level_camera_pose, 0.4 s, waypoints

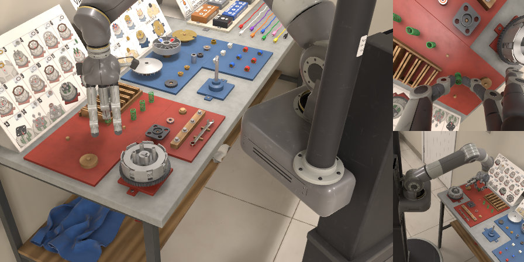R -251 758 1068, 1 100 -6, 16 -6 -99, 10, tips 0 -18 176, 30 110 169, 0 16 178, -30 112 167. Base. Camera 862, 0 61 79, 100 -1 0
R437689517501600494516494401010t500500500i500500500m500500500r500500500 B500500500

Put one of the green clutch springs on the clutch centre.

R446681501501600494516494401000t500518492i500495503m500472486r500487508
